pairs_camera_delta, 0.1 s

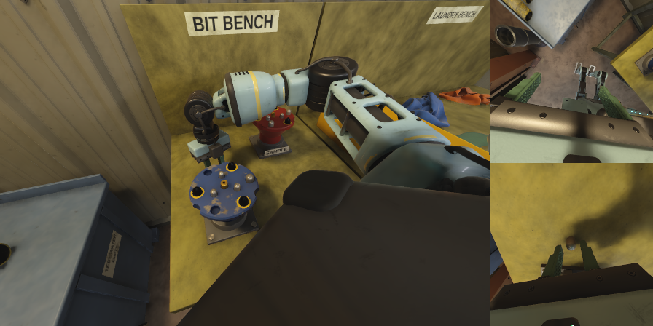R -93 22 538, 8 76 64, 78 -45 43, 33. L -332 163 -84, 0 70 72, 68 -52 51, 110. Base. Head -47 46. Camera 437, 0 -70 -72

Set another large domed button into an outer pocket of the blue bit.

R: position x=+1 y=+6 z=+4 | L: position x=+0 y=+0 z=+0 | base forward=+0 left=+0 turn_left=+0.0
